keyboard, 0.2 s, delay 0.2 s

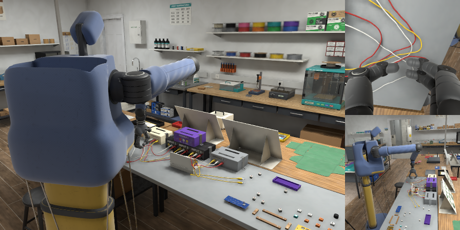R -232 803 1812, 0 100 1, -57 0 -82, 14, tips 0 -19 159, 15 17 160, -15 18 160. Base. Camera 890, 0 30 95, 100 1 0

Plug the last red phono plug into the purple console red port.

> f14 s23 q16 x1
